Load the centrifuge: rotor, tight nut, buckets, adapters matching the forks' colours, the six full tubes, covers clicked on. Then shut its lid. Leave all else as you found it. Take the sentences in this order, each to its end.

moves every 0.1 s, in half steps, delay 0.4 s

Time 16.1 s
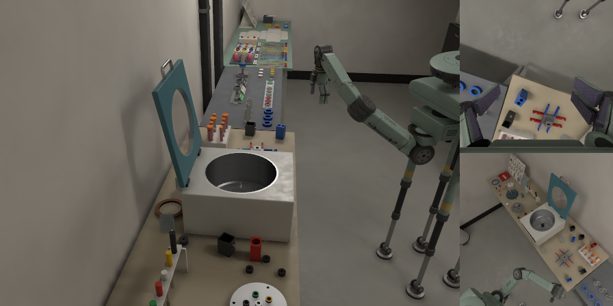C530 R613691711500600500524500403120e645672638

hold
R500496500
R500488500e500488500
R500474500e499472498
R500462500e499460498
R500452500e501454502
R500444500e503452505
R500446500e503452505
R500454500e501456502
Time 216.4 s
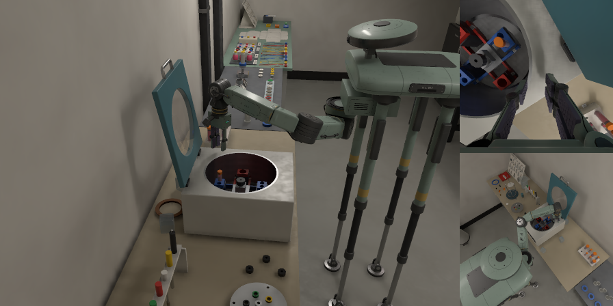C530 R489693600498600499426499567033e565653558

R496510611500482500500
R492510612502482499500
R489510611503482501500
R485510611503482501500
R483510608500482500500
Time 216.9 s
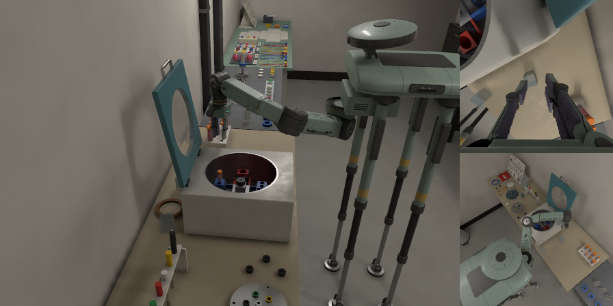C530 R488696629499600499416499554033e553650571

R479510610500484500500
R478512608500484500500
R477512609503482501500
R477512607503482501500
R479510606501482502500
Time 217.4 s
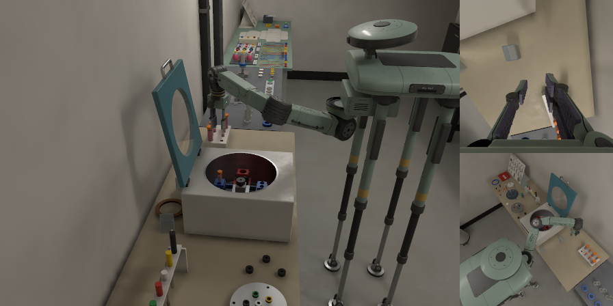C530 R485699658500600499408500540033e541649592

R479510606501482502500
R477514607501484502500
R477518602500484500500
R482528583500486500500
R487534557501490502500
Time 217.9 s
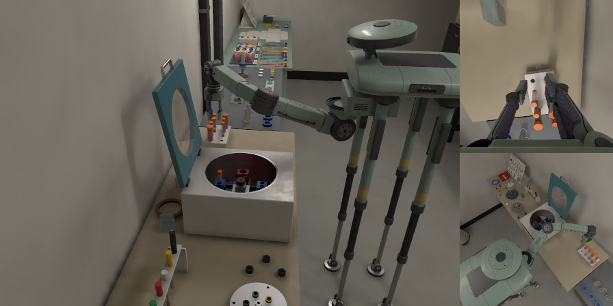C530 R480702687500600500403500524033e534652619

R490528527
R495514508
R498506501
hold
hold
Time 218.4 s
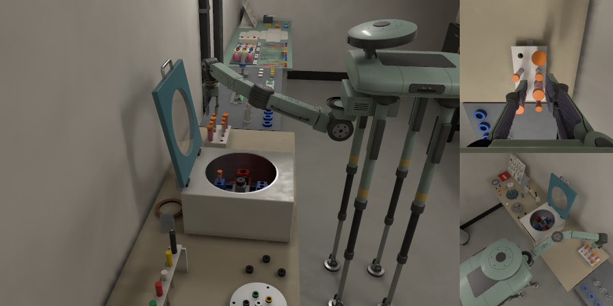C530 R475708708501600500401501513033e533659641

hold
hold
R498514497
R497530495
R497544495
R499548498
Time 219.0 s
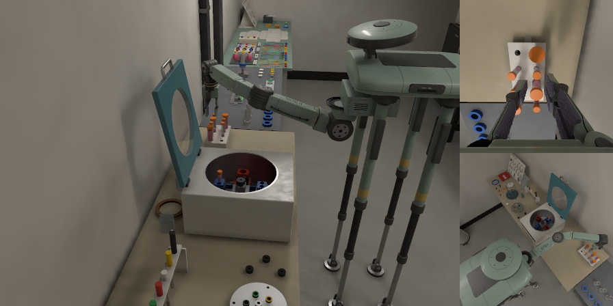C530 R475709709500600500401500513033e533659640

R499544498
R500536500
R500520500
R500508500
hold
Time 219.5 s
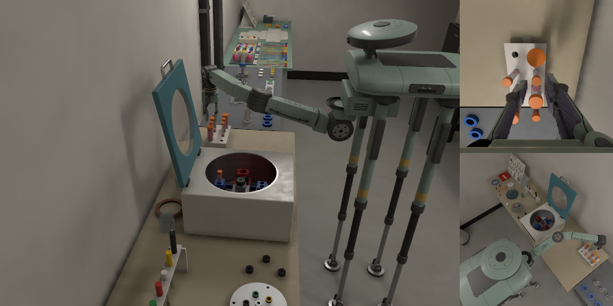C530 R475718708500600500401500513033e532663638

R500500500500500500475
hold
hold
hold
hold
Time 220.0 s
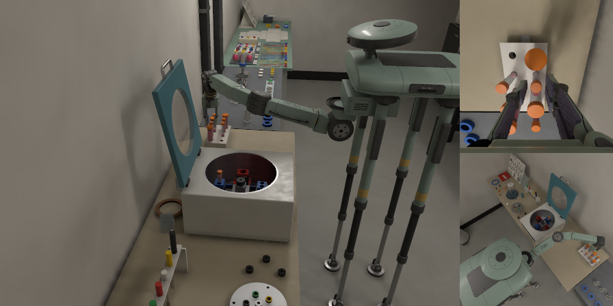C530 R474722708500600500401500513032e531664637

hold
hold
hold
hold
hold
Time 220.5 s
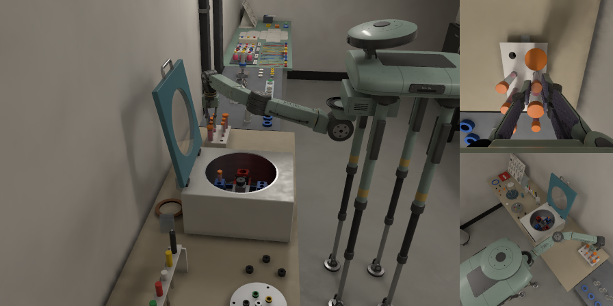C530 R475722708500600500401500513018e531664637

R500476500
R500448500
R500418500
R499400498
R503390493
R509396483500502500500
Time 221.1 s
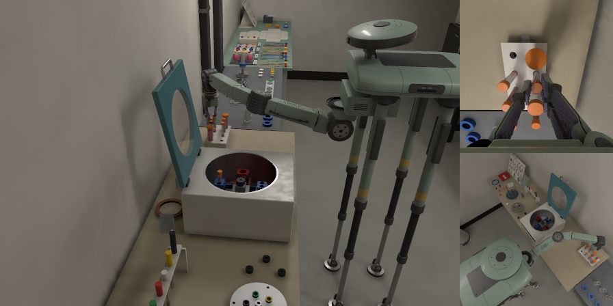C530 R475717708500600500401500513018e532662638

R520414455500508500500
R530438426500512500500
R537460406499514498500
R540474399499516498500e510476380
R544482397499516498500e516482381
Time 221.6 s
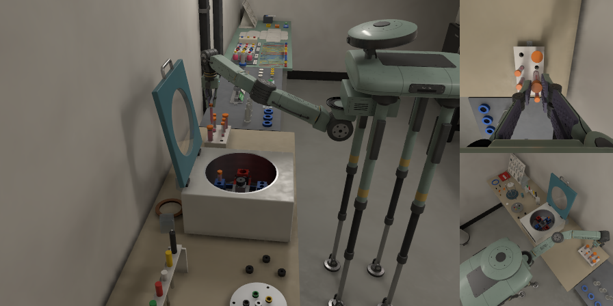C530 R476691704499600501401499515018e536650638

R544482397499516498500e524484388
R544480395499516498500
R544480397499516498500
R544480395498518497500
R544482397500518496500
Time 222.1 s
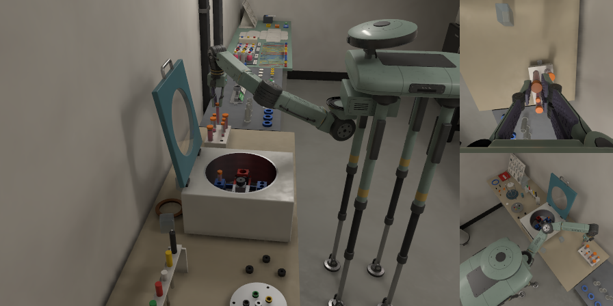C530 R487683678499600500404499529018e540643607

R542482398501516497500
R544482397499516498500
R544480395499516498500
R543482396499516498500e555514423
R542482398499516498500
